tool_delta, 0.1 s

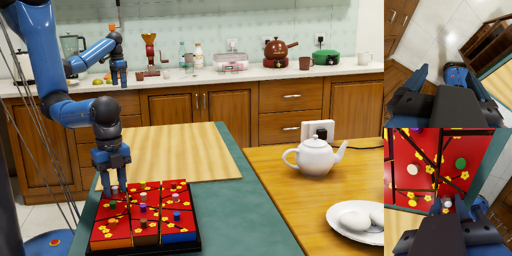R -235 470 952, 0 100 0, -85 0 -53, 34. L -385 364 1917, 0 100 0, 57 0 -82, 94. Base. Camera 531, -2 31 95, 100 5 0

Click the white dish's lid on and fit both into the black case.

R500499497500500500501 L500500500 B500500500
